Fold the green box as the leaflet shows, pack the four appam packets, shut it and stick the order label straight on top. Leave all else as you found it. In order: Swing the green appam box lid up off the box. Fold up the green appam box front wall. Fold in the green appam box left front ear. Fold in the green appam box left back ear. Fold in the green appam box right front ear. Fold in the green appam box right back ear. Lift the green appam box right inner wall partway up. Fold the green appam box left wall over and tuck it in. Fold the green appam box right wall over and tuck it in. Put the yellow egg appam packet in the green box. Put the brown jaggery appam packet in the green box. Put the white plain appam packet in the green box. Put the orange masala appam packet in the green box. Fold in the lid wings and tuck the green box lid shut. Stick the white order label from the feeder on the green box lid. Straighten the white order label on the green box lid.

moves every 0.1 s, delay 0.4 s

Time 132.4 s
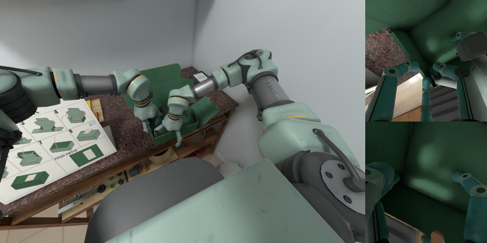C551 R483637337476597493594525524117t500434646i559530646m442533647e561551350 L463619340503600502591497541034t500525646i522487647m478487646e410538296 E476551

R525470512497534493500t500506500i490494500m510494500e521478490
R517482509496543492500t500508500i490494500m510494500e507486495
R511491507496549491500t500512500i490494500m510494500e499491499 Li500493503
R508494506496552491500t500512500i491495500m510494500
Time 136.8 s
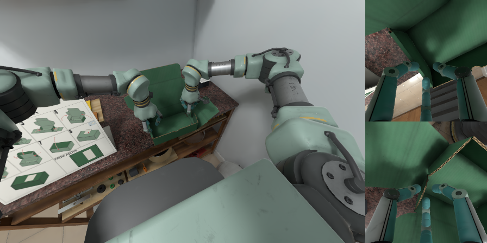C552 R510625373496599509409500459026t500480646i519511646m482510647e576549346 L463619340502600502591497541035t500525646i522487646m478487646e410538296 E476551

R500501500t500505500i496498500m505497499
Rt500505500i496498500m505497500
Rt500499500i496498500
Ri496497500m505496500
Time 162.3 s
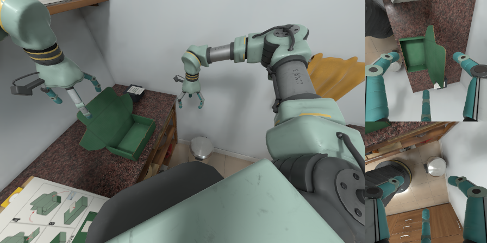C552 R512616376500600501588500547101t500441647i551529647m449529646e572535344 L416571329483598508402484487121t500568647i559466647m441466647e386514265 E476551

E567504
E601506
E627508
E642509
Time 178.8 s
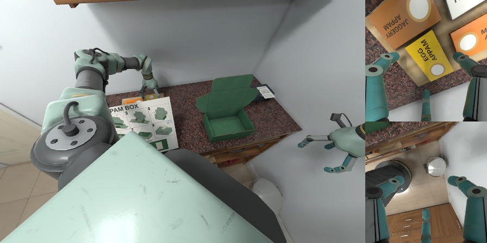C556 R633614292501600500583499445101t500441647i551529647m449529646e634534224 L449650409500600500402500478120t500568647i559466646m441466647e422561350 E537555

L500510498
hold
hold
hold
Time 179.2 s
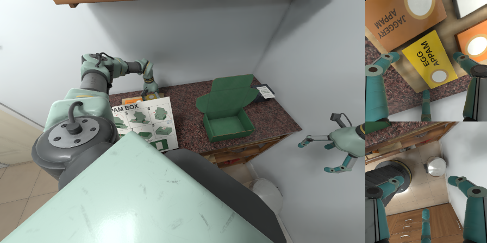C556 R633614292501600500583499445101t500441647i551529647m449529646e634534224 L449657408500600500403500475120t500568647i559466646m441466647e424565351 E537555

hold
Lt500495500i496502500m504502500
L500499498t500494500i495503500
Lm505503500
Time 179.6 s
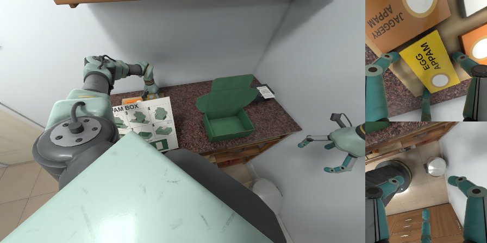C556 R633614292501600500583500445101t500441647i551529647m449529646e634534224 L449660409500600500403500474120t500568647i559466646m441466647e425567351 E537555

Li494503500m505503500
Li494503501m505503500
Lt500498500i494503501m505503501
Lt500497500i494503501m506503501
Lt500497500
Lt500497500i495503500
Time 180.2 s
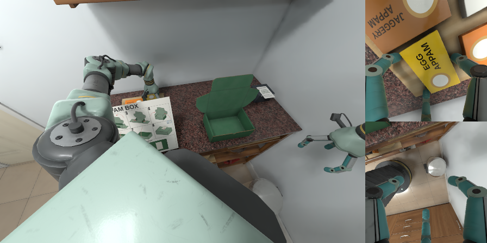C556 R633614292501600500583500445101t500441647i551529647m449529646e634534224 L449660408500600500403500474112t500564647i556468646m445468646e425567351 E537555

Lt500497500i495503500m504502500
Lt500501500
Li499500500
Lm504503500
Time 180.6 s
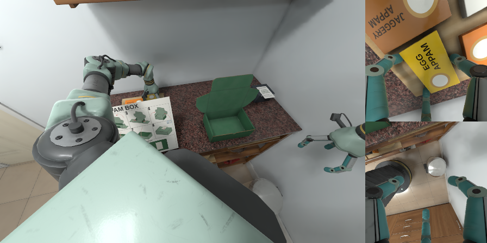C556 R633614292501600500583500445101t500441647i551529647m449529646e634534224 L450660409500600500403500474104t500561647i552470646m449470647e425567351 E537555

Lm504503500
Lm505503500
Lt500498500m501501500
Lt500492500i492505500m507504500
Lt500486500i484509500m514508499
Lt500484500i480512499m519512498
Lt500484499
Lt500480498i484512498m512512498
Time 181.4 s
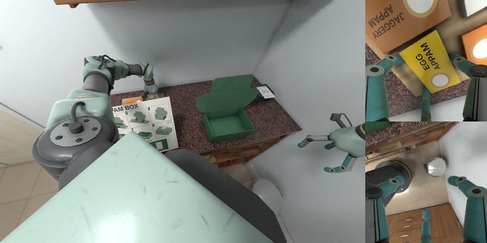C556 R633614292501600500583500445101t500441647i551529647m449529646e634534224 L449660408500600500403500474100t500561647i551471646m452472646e425567351 E537555

Lt500480499i491511499m506512499
Lt500482499i492512499m506513499
Lt500482499i493513499m505514499
hold
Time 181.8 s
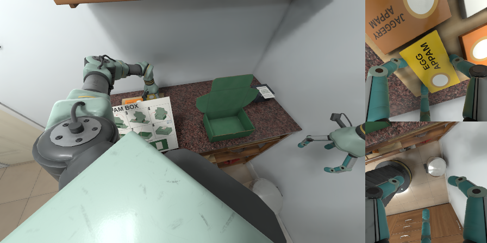C556 R633614292501600500583500445101t500441647i551529647m449529646e634534224 L449660408500600500403500474084t500558646i539473646m464474646e425567351 E537555

Li494514498m504515498
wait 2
L499498499i495513499m503515498
L499493499
L499486499i496513499m502515498
L500474499500500500500
L500467498i498514499
L500471498
hold
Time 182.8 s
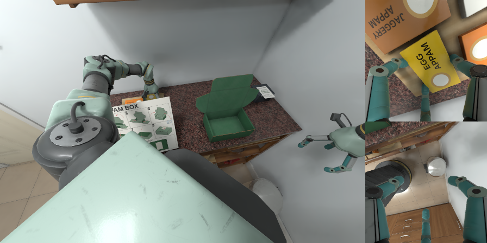C556 R633614292501600500583500445101t500441647i551529647m449529646e634534224 L449659408500600500403500474084t500560646i539475646m462476646e425566351 E537555

hold
hold
hold
hold
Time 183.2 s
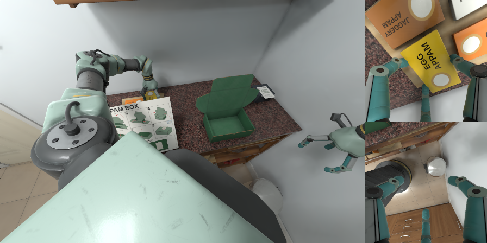C556 R633614292501600500583499445101t500441647i551529647m449529646e634534224 L449651408500600500403500474084t500560646i539475646m462476646e422562350 E537555

L521481493500509500500
L542464487500518500500
L559449481500526500500
L564444477500529500500e515472509
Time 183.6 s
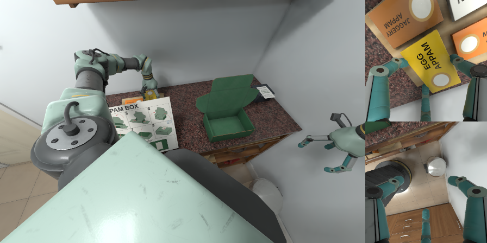C556 R633614292501600500583499445101t500441647i551529647m449529646e634534224 L449651408500600500403500474084t500560646i539476646m462476646e421561350 E537555

L563442472500530500500
L559441467500530500500
L555440462500529500500
L552440458500529500500
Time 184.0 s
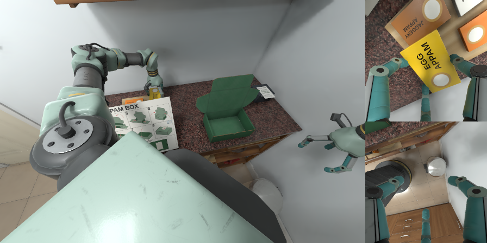C556 R633614292501600500583499445101t500441647i551529647m449529646e634534224 L462641405500600500400500492084t500560646i539476646m462476646e422558351 E537555

L552439456500529500500
L551441454500529501500
L551446449500530501500
L550455443499530501500e529473506
